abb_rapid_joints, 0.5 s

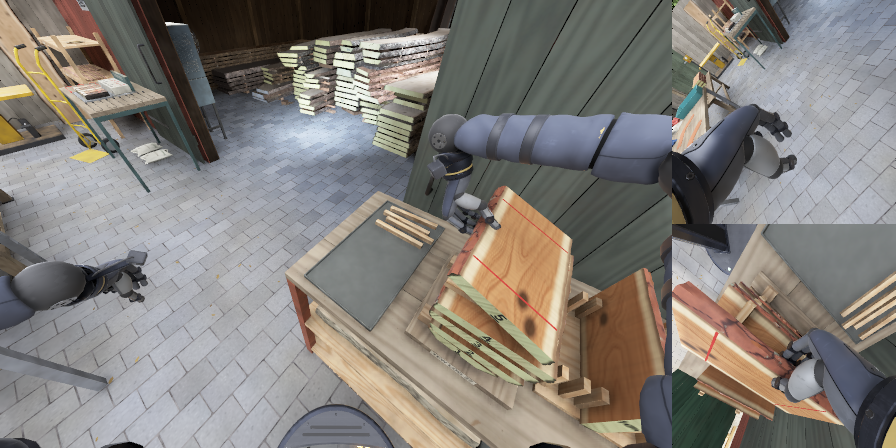R joints 112 36 -121 84 105 -107 -14, 471 -327 1141, -56 -75 -36, 18 31 -93, 17, tips 15 27 124, 22 59 126, 5 59 126, -12 58 123, -28 57 108. L joints 50 100 -74 124 41 -54 81, 405 485 991, 0 0 -100, -84 -55 0, 29, tips 14 -25 124, 24 -68 125, 6 -69 126, -10 -40 66, -22 -39 59. Torso joints 783. Base. Head 0 45. Camera 133 1 1497, 71 0 -71, 0 -100 0
T_ROB_R: MoveAbsJ [112.2,36.0,-120.8,84.1,104.7,-107.2,-14.3], vmax, fine, tool0;
T_ROB_R: g_MoveTo 17.1;
T_ROB_R: Set_thumb [15.3,26.8,124.0];
T_ROB_R: Set_index [22.0,59.2,126.5];
T_ROB_R: Set_middle [5.4,58.7,126.4];
T_ROB_R: Set_ring [-11.9,57.7,122.9];
T_ROB_R: Set_little [-27.7,56.5,108.5];
T_ROB_L: MoveAbsJ [50.0,99.5,-74.1,124.3,41.0,-54.0,81.4], vmax, fine, tool0;
T_ROB_L: g_MoveTo 28.6;
T_ROB_L: Set_thumb [14.5,-24.6,124.3];
T_ROB_L: Set_index [24.1,-67.8,125.3];
T_ROB_L: Set_middle [6.1,-68.6,125.7];
T_ROB_L: Set_ring [-10.1,-40.1,65.8];
T_ROB_L: Set_little [-21.6,-38.8,59.4];
Set_torso [783.1];
Set_base [0.0,0.0,0.0];
Set_head [0.1,45.1];

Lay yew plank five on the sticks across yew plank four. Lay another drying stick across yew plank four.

T_ROB_R: MoveAbsJ [107.9,31.1,-123.1,80.1,103.5,-105.8,-12.6], vmax, fine, tool0;
T_ROB_R: g_MoveTo 2.4;
T_ROB_R: Set_thumb [19.2,76.6,95.8];
T_ROB_R: Set_index [18.2,25.6,107.9];
T_ROB_R: Set_middle [5.0,42.4,117.4];
T_ROB_R: Set_ring [-10.9,48.0,118.6];
T_ROB_R: Set_little [-25.8,54.7,107.8];
T_ROB_L: MoveAbsJ [50.0,99.7,-74.1,124.4,41.1,-54.0,81.3], vmax, fine, tool0;
T_ROB_L: g_MoveTo 28.7;
T_ROB_L: Set_thumb [14.7,-24.7,124.3];
T_ROB_L: Set_index [24.1,-67.9,125.2];
T_ROB_L: Set_middle [6.1,-68.7,125.7];
T_ROB_L: Set_ring [-10.2,-40.0,65.4];
T_ROB_L: Set_little [-21.3,-39.3,59.3];
Set_base [0.1,0.0,0.0];
